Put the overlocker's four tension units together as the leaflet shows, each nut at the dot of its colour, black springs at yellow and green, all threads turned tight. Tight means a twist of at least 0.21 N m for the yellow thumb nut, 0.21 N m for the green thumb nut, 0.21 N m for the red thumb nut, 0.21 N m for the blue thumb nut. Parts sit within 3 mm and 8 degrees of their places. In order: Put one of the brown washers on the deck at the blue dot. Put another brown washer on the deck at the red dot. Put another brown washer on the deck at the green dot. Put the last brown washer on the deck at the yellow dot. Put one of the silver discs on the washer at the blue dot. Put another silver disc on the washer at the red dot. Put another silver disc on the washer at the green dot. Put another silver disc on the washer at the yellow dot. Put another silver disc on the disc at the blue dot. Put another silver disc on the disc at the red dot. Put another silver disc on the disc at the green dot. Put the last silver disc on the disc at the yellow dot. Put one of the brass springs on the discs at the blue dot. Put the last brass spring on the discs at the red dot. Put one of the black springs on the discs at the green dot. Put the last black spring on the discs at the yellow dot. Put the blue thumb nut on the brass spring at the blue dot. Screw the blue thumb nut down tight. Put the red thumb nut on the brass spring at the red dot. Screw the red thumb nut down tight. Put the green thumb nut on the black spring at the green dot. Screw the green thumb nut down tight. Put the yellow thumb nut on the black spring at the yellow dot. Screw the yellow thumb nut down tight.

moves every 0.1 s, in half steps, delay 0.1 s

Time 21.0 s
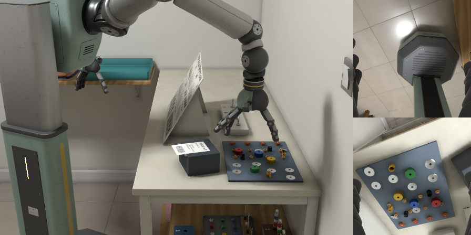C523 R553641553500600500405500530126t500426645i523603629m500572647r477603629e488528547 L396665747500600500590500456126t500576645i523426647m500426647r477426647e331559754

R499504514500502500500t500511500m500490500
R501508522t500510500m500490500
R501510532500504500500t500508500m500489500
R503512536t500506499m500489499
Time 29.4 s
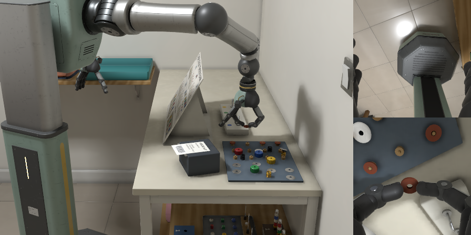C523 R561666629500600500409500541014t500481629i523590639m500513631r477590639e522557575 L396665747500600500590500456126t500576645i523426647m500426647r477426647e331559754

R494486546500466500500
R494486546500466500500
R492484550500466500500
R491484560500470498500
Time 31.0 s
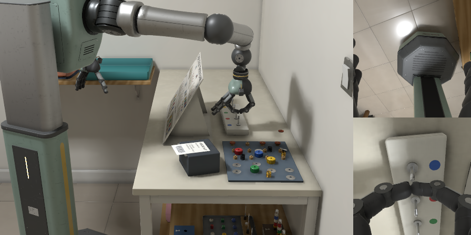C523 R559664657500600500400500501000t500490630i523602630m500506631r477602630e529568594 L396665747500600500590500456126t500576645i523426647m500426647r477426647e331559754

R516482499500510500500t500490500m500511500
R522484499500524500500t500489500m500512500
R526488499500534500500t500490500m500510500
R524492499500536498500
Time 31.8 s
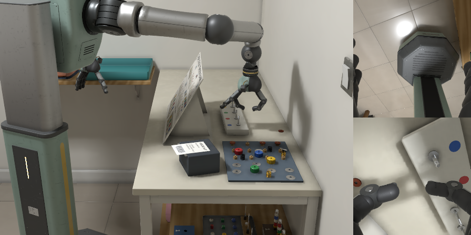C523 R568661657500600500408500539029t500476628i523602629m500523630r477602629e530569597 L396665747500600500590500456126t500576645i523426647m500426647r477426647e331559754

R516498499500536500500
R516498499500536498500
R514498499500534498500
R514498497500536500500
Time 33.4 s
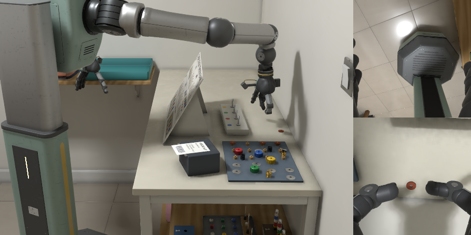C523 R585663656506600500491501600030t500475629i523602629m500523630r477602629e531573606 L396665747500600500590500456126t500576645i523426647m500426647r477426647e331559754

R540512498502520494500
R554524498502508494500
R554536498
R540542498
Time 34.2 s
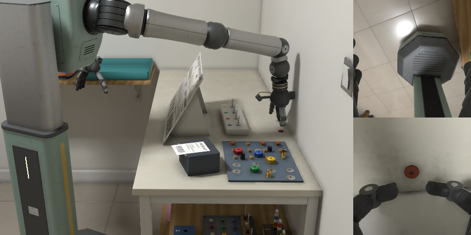C523 R601676656510600500503500600030t500475629i523602629m500523630r477602629e528580632 L396665747500600500590500456126t500576645i523426647m500426647r477426647e331559754

Re496504510
R494498496
hold
hold
R494498498
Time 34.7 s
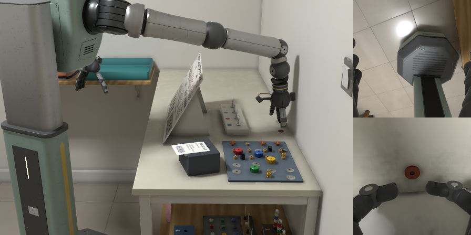C523 R602676656510599500503500600030t500475629i523602629m500523630r477602629e528581634 L396665747500600500590500456126t500576645i523426647m500426647r477426647e331559754

R492504498500500496500
R494506500500500492500
R498508496500500492500
R496514500
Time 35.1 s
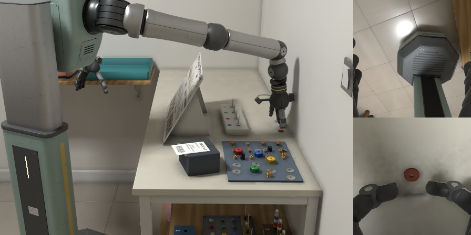C523 R601678656513599499503500600030t500475629i523602629m500523630r477602629e529581627 L396665747500600500590500456126t500576645i523426647m500426647r477426647e331559754

R496518502500500498500
R496516502
R496512498500500498500
R496508496
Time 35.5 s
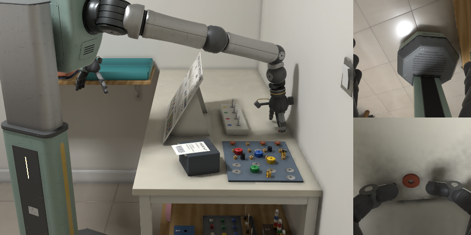C523 R602682657515599499504500600030t500475629i523602629m500523630r477602629e528583628 L396665747500600500590500456126t500576645i523426647m500426647r477426647e331559754

R496506496
R496504498
R494502500i500499501
R494502500i500499501
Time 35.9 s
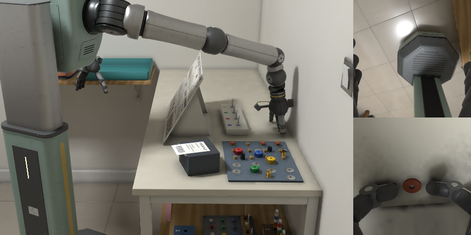C523 R602684656515599499503500600030t500475629i523603629m500523630r477602629e528584629 L396665747500600500590500456126t500576645i523426647m500426647r477426647e331559754

hold
hold
R494496498t500500501m500501501
R494492498t500501501i500499500m500499501
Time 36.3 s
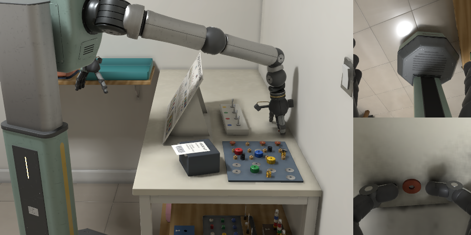C523 R602684656515599500504500600029t500475628i523603629m500523630r477602629e527585630 L396665747500600500590500456126t500576645i523426647m500426647r477426647e331559754

R496492498t500505500m500496500
Rt500505500m500495500
Rm500495500
Rt500503500m500495500
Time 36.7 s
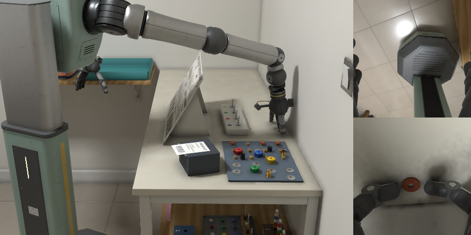C523 R602684657515599500503500600024t500478629i523600631m500520630r477602629e528584629 L396665747500600500590500456126t500576645i523426647m500426647r477426647e331559754

Rt500503500m500495500
Rm500495500
Rt500503500m500495500
Rt500504500m500495500
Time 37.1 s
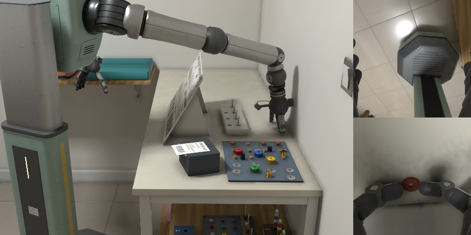C523 R602683657515599500503500600015t500481629i523600632m500515631r477602629e528584629 L396665747500600500590500456126t500576645i523426647m500426647r477426647e331559754

Rt500500499m500499499
Rt500502498i500501499m500496497r500498501
Ri500497502m500494496r500495504
Rt500504498i500495504r500493506
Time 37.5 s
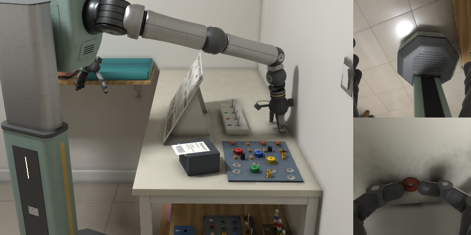C523 R602683656515599500503500600014t500482629i523600632m500513631r477602630e528584629 L396665747500600500590500456126t500576645i523426647m500426647r477426647e331559754

R494490498i500494505r500495504
R494482496i500494505r500497502
R490478496
R486472499500500500500i500498502r500497502
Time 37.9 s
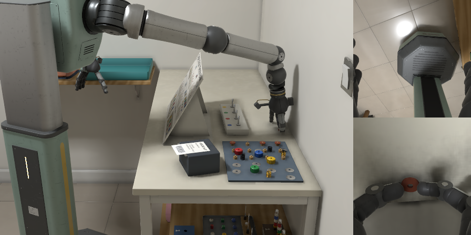C523 R602682657515599500503500600014t500481629i523594637m500513631r477593637e528583627 L396665747500600500590500456126t500576645i523426647m500426647r477426647e331559754

R474468499500500504500r500496503
R466466499500500508500
R460470502501500512500i500499501
R458472502501500516500i500498501r500501499
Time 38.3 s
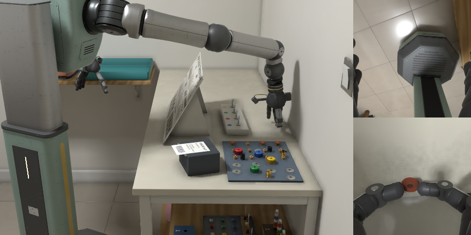C523 R597676656512599499503500600014t500481629i523591638m500513631r477590639e530579619 L396665747500600500590500456126t500576645i523426647m500426647r477426647e331559754

R464480499501500516500
R474486499501500514500
R482490499i500497501r500498501
Ri500496502r500497502
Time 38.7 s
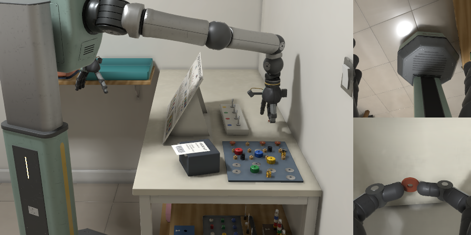C523 R591672657503600500503500600014t500481629i523589640m500513631r477590639e530578619 L396665747500600500590500456126t500576645i523426647m500426647r477426647e331559754

hold
Ri500495502m500494498r500497502
R496496500
R496488500
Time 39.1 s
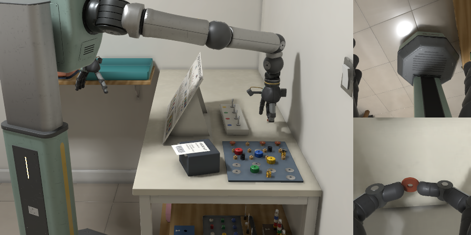C523 R590672657501600500503500600014t500482629i523585642m500513631r477587641e530577619 L396665747500600500590500456126t500576645i523426647m500426647r477426647e331559754

R496476500
R492468498500492500500
R488466497500482500500
R484470497500472500500
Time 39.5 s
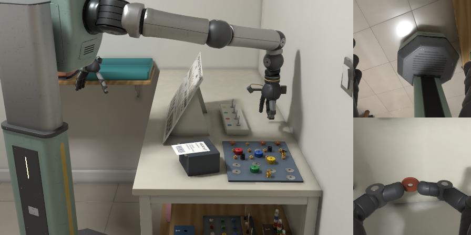C523 R589668657500600500501500600014t500482629i523582643m500513631r477586642e531576617 L396665747500600500590500456126t500576645i523426647m500426647r477426647e331559754

R482480499500466500500
R480486499500464500500
R482488499500464500500
R482490499500464500500
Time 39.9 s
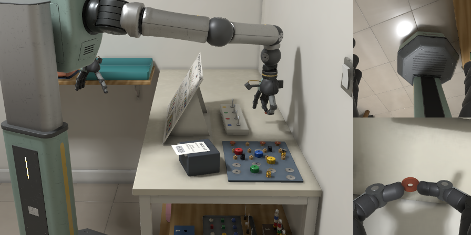C523 R586663657501600500477500597014t500482629i523582643m500513631r477586642e531573612 L396665747500600500590500456126t500576645i523426647m500426647r477426647e331559754

R482490499500464500500
R482490499500464500500
R484492499500464500500
R484492499500464500500
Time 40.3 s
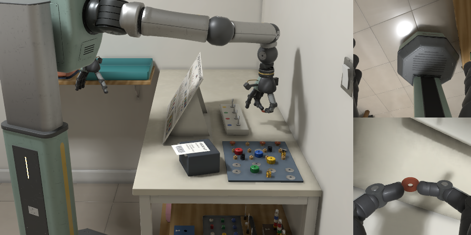C523 R583662657500600500451500587014t500482629i523582643m500513631r477586642e531572608 L396665747500600500590500456126t500576645i523426647m500426647r477426647e331559754

R484492499500464500500
R484492499500464500500
R484492499500464500500
R484492499500464500500
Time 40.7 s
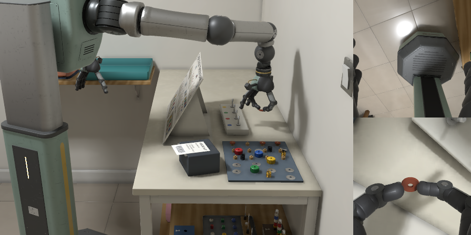C523 R580661657500600500432500573014t500482629i523582643m500513631r477586642e531571605 L396665747500600500590500456126t500576645i523426647m500426647r477426647e331559754

R482492499500464500500
R482494501500464500500
R482494499500464500500
R482492499500462500500
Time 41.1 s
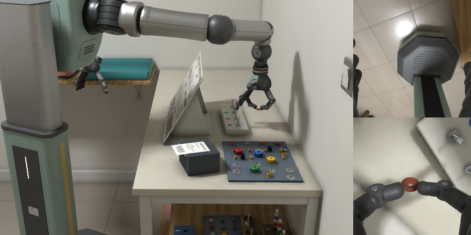C523 R577660657500600500413500549014t500482629i523582643m500513631r477586642e531570603 L396665747500600500590500456126t500576645i523426647m500426647r477426647e331559754

R482492499500462500500
R480492501500464500500
R480492499500464500500
R476490499500464500500
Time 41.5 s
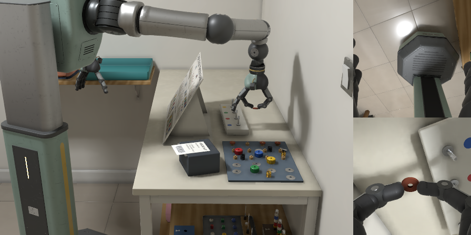C523 R574659657500600500403500523014t500482629i523582643m500513631r477586642e530569600 L396665747500600500590500456126t500576645i523426647m500426647r477426647e331559754

R470490499500468500500
R454488500500480500500
R444492498
R446512498
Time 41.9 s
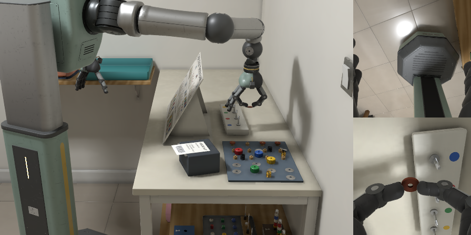C523 R569657657500600500400500502014t500482629i523582643m500513631r477586642e530567596 L396665747500600500590500456126t500576645i523426647m500426647r477426647e331559754

R458534498500500500500
R476536499
R490526500
R496512500
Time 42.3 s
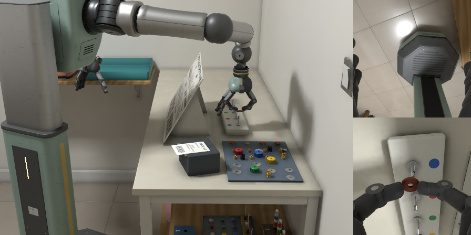C523 R559662657500600500400500500014t500482629i523582643m500513631r477586642e529567593 L396665747500600500590500456126t500576645i523426647m500426647r477426647e331559754

R498502498
R498498498
hold
hold
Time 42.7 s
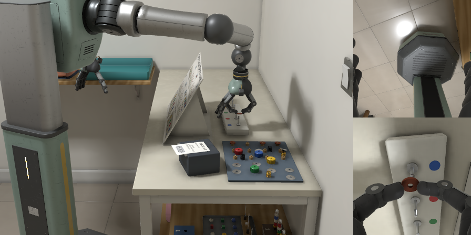C523 R558664657500600500400500500014t500482629i523582643m500513631r477586642e529568594 L396665747500600500590500456126t500576645i523426647m500426647r477426647e331559754

R496502500
R494506500
R494508500
R496504500
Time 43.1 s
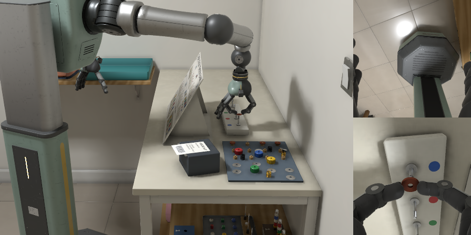C523 R558665657500600500400500500014t500482629i523582643m500513631r477586642e529568594 L396665747500600500590500456126t500576645i523426647m500426647r477426647e331559754

R498502500
R498502498
R498504498
R498504498m500493496
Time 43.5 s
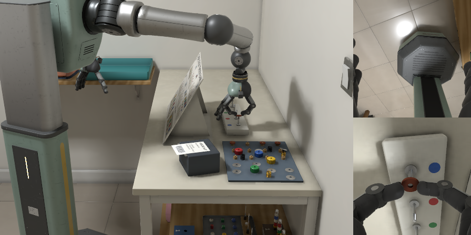C523 R558667657500600500400500500014t500482629i523582643m500513631r477586642e529568594 L396665747500600500590500456126t500576645i523426647m500426647r477426647e331559754

hold
hold
hold
R498510500
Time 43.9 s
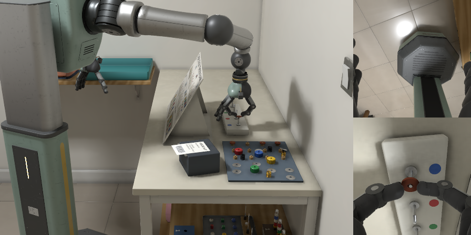C523 R558667657500600500400500500014t500482630i523582643m500513631r477586642e529569594 L396665747500600500590500456126t500576645i523426647m500426647r477426647e331559754

R498520500
R496526498
R498524498
R498518498
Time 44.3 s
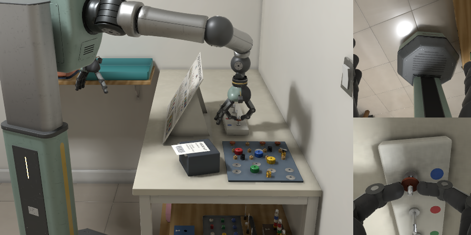C523 R558672657500600500400500500014t500482630i523582643m500513631r477586642e529570595 L396665747500600500590500456126t500576645i523426647m500426647r477426647e331559754

R498512498t500503498m500495497
Rt500501499m500498499
R498500498t500499500m500501500
hold
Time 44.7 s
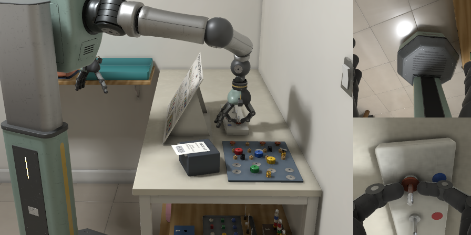C523 R558675657500600500400500500014t500482629i523582643m500513631r477586642e529571596 L396665747500600500590500456126t500576645i523426647m500426647r477426647e331559754

Rt500498500m500501500
Rt500497500i500507497m500505500r500505496
Rt500494500i500514492m500508500r500510493
Rt500494500i500515491m500508500r500511492
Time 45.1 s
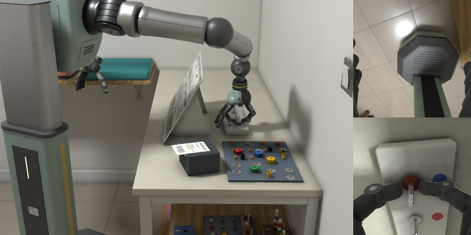C523 R558675657500600500400500500018t500480629i523585641m500516631r477588640e529571596 L396665747500600500590500456126t500576645i523426647m500426647r477426647e331559754

Rt500496500i500512491r500511492
Ri500508493r500508494
Ri500506495
Rr500502498
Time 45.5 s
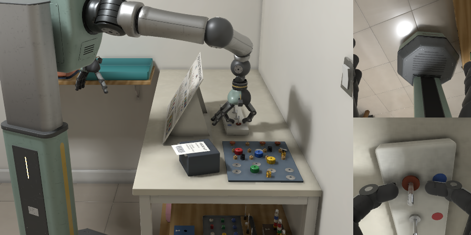C523 R558675657500600500400500500029t500475629i523599632m500522631r477601631e529571596 L396665747500600500590500456126t500576645i523426647m500426647r477426647e331559754

Rr500501499
hold
Rt500501500r500503497
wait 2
R496490500
R496478500
R498460498
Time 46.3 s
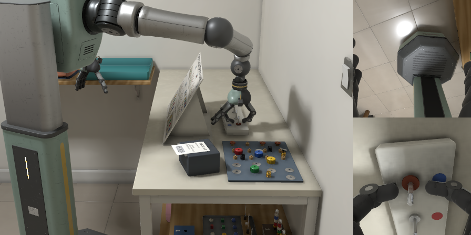C523 R558674657500600500400500500029t500475629i523603629m500523631r477600631e529571596 L396665747500600500590500456126t500576645i523426647m500426647r477426647e331559754

R502448490500504500500
R514452463500512500500
R527470435500522500500
R535488422500528500500
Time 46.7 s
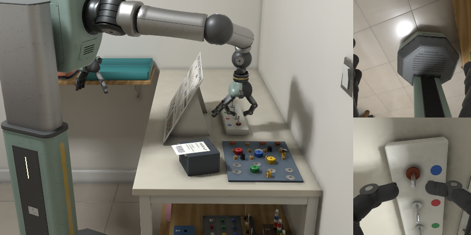C523 R559665654500600500400500504029t500476629i523603629m500523631r477600631e528567592 L396665747500600500590500456126t500576645i523426647m500426647r477426647e331559754

R535502422500532500500
R533508427500534500500
R533510425500534500500
R533512425500530500500
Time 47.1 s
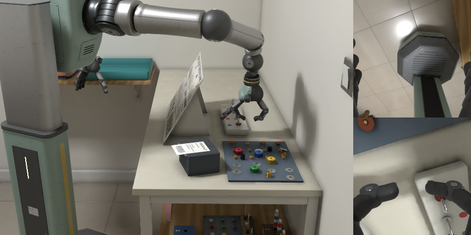C523 R568665637500600500404500528029t500476629i523603629m500523631r477600631e526563584 L396665747500600500590500456126t500576645i523426647m500426647r477426647e331559754

R533516423500526498500
R525524437500518498500
R516530455500510500500
R509528478
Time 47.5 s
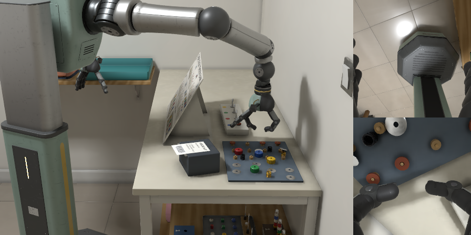C523 R574669623500600500410500544029t500476629i523603629m500523631r477600631e524561580 L396665747500600500590500456126t500576645i523426647m500426647r477426647e331559754

R502520494
R498510500
hold
hold
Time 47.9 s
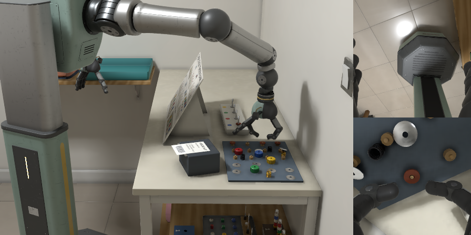C523 R576674619500600500412500547029t500476629i523603629m500523631r477600631e525562581 L396665747500600500590500456126t500576645i523426647m500426647r477426647e331559754

R494500500
R494506500
R496514500
R498520500
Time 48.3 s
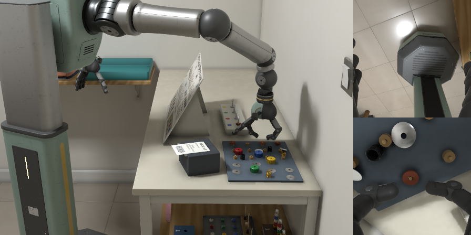C523 R576675619500600500412500547029t500476629i523603629m500523631r477600631e525563581 L396665747500600500590500456126t500576645i523426647m500426647r477426647e331559754

R496518500
R496510500
R498504500
hold
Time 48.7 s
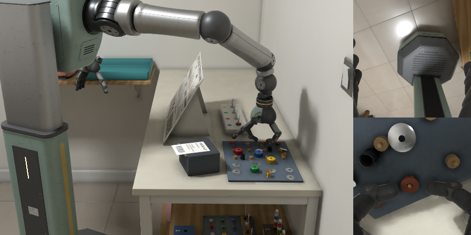C523 R576679619500600500412500547029t500476629i523603629m500523631r477600631e525564582 L396665747500600500590500456126t500576645i523426647m500426647r477426647e331559754

hold
Rt500502500m500497500r500502498
Rt500505500m500494500
hold
Rt500504500m500494500
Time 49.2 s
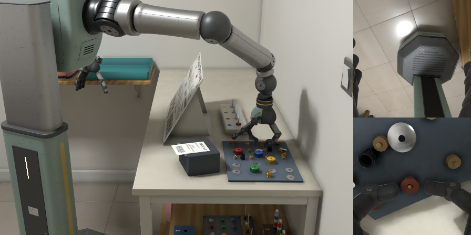C523 R576680619500600500412500547027t500476629i523603629m500521631r477600631e525564583 L396665747500600500590500456126t500576645i523426647m500426647r477426647e331559754

Rt500503500m500494500
Rt500503499m500494499
Rt500503499m500494499
Rt500504500m500494500
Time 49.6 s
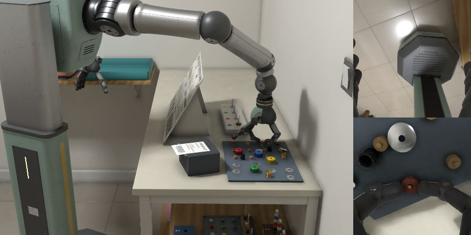C523 R576680619500600500412500547015t500481629i523603629m500513631r477600632e525564583 L396665747500600500590500456126t500576645i523426647m500426647r477426647e331559754

Rt500501499i500499501m500496498
Rt500502498i500495505m500494496r500499500
Ri500494505r500496503
R498492498t500505497i500494505m500493496r500495504
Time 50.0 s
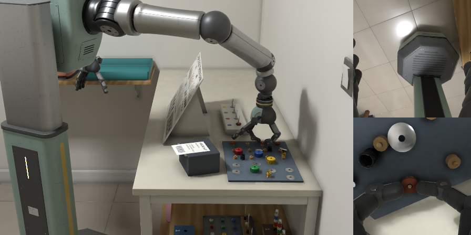C523 R576680619500600500412500547014t500481630i523602630m500512631r477599632e525564583 L396665747500600500590500456126t500576645i523426647m500426647r477426647e331559754

R496482498i500494505m500494497r500497502
R496474498
R498474500i500498501r500499500
R498476500
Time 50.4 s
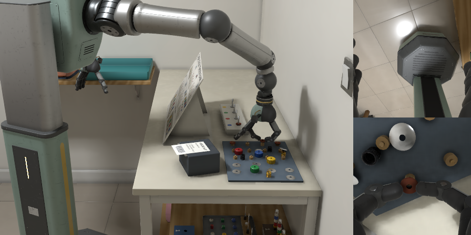C523 R575677619500600500412500547014t500480630i523593637m500512631r477590639e525563581 L396665747500600500590500456126t500576645i523426647m500426647r477426647e331559754

R498482500
R498488500i500496502
Ri500495503
Ri500494504
